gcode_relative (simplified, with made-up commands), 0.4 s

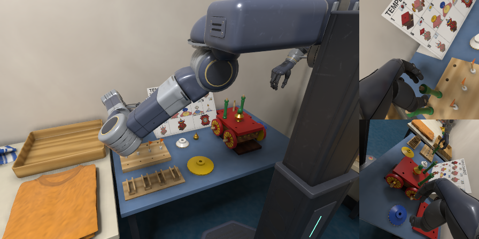R 424 -420 243, 0 0 -100, 0 100 0, 39, tips 15 20 124, 24 74 126, 7 73 125, -10 41 66, -22 39 59. L 514 392 107, 0 0 -100, -87 50 0, 36, tips 14 -22 124, 24 -72 125, 7 -72 125, -10 -40 66, -22 -39 59. Base. Camera -343 458 625, 82 -30 -49, -35 -94 -2

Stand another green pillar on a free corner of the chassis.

T1 G91 G1 X0.0 Y0.0 Z0.0 A0.0 B0.0 C0.0 S38.9
T2 G91 G1 X-0.9 Y0.3 Z-8.9 A0.0 B0.0 C0.0 S35.7
